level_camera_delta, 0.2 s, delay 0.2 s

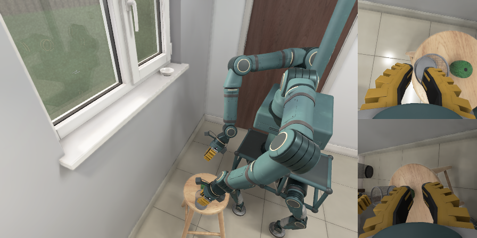R 156 808 768, -59 76 -27, 17 44 88, 17. L 110 841 536, -43 88 20, 42 0 91, 17. Camera 1336, 0 58 82, 100 0 0

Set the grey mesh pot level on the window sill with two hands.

R500500500500500500498 L489531505500500500498
